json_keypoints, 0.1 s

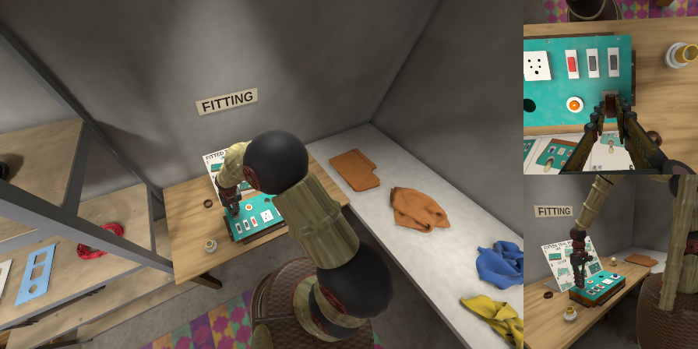R 441 295 83, 0 1 -100, -34 94 0, 19. Base. Camera 43 185 915, 60 -5 -80, -8 -100 0
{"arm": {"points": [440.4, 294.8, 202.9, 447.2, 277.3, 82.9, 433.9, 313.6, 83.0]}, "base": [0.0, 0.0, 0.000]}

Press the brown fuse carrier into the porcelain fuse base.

{"arm": {"points": [439.1, 293.5, 184.0, 444.1, 280.3, 64.0, 434.2, 307.3, 64.0]}, "base": [0.1, 0.1, 0.000]}
